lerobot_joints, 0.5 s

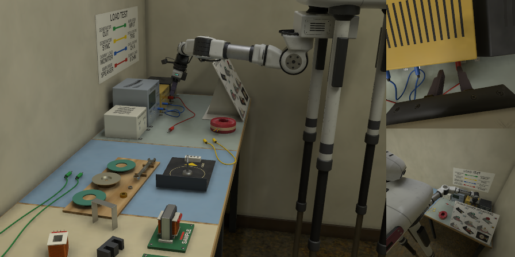R joints 9 95 104 70 -83 -75 -80, 760 -434 76, 27 -2 -96, -3 -100 1, 31. Torso joints 673. Base. Camera 515 1757 640, 6 -94 -33, -100 -7 1
{"j1.pos": 9.3, "j2.pos": 94.7, "j3.pos": 103.6, "j4.pos": 69.7, "j5.pos": -83.4, "j6.pos": -75.1, "j7.pos": -79.6, "grip.pos": 28, "t1.pos": 672.5, "forward.pos": 0.0, "left.pos": 0.0, "turn_left.pos": 0.0}

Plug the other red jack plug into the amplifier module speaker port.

{"j1.pos": -4.2, "j2.pos": 98.8, "j3.pos": 105.1, "j4.pos": 87.8, "j5.pos": -83.2, "j6.pos": -79.1, "j7.pos": -105.7, "grip.pos": 28, "t1.pos": 673.8, "forward.pos": -0.1, "left.pos": 0.1, "turn_left.pos": 0.0}
